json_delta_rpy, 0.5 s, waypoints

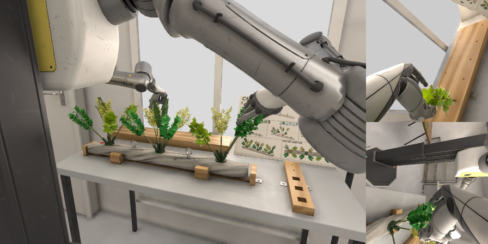R 309 -466 217, 62 40 -67, -53 85 2, 36, tips 13 14 134, 17 85 135, 7 49 68, -11 46 60. L 729 -62 149, 19 24 -95, -79 61 -1, 34, tips 13 -16 134, 16 -85 135, 6 -47 80, -11 -43 71. Base. Camera -355 -355 397, 95 14 -27, 14 -99 0

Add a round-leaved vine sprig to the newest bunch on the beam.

{"right": {"position": {"x": 12.2, "y": 5.5, "z": -17.8}, "grip": 0.21, "thumb": {"thumb_x": -2.1, "thumb_y": 8.8, "thumb_z": -0.5}, "index": {"index_x": 0.6, "index_y": -8.2, "index_z": -0.8}, "middle": {"middle_x": 0.0, "middle_y": 0.0, "middle_z": 0.4}, "ring": {"ring_x": 0.0, "ring_y": -0.2, "ring_z": 0.3}}, "left": {"position": {"x": 0.2, "y": 0.1, "z": -0.1}, "grip": 0.23, "thumb": {"thumb_x": 0.5, "thumb_y": -6.2, "thumb_z": 0.1}, "index": {"index_x": 0.2, "index_y": 9.4, "index_z": 0.1}, "middle": {"middle_x": 0.0, "middle_y": 0.1, "middle_z": 0.0}, "ring": {"ring_x": 0.1, "ring_y": 0.3, "ring_z": -0.7}}, "base": {"forward": 0.0, "left": -0.1, "turn_left": 0.0}}
